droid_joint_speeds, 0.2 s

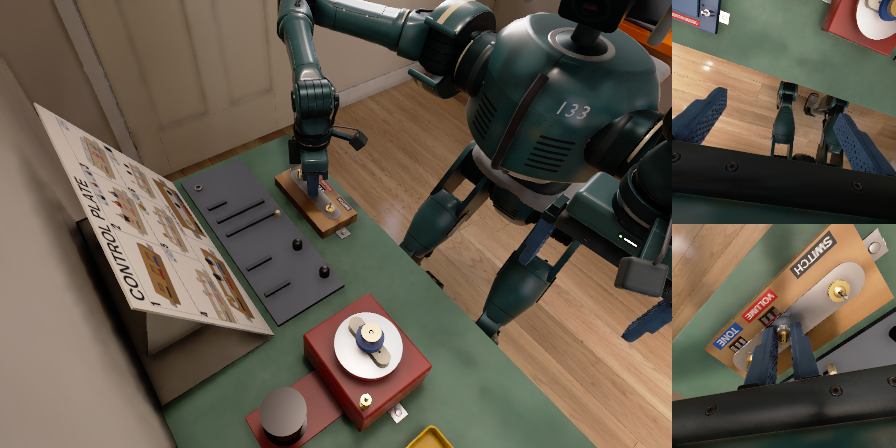R joints 102 64 -103 124 -87 85 95, 368 -255 43, 0 -1 -100, 58 82 -1, 15. L joints 149 42 -123 97 -48 97 -135, 403 223 294, 0 0 -100, 0 -100 0, 110. Torso joints 254. Base. Camera 762 209 678, -45 -44 -78, -74 67 5

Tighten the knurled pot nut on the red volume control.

[-0.07, 0.01, 0.07, 0.01, -0.05, 0.01, 1.95, 1.00, 0.00, 0.00, 0.00, 0.00, 0.00, 0.00, 0.00, 0.00, 0.001, 0.000, 0.000, 0.00]
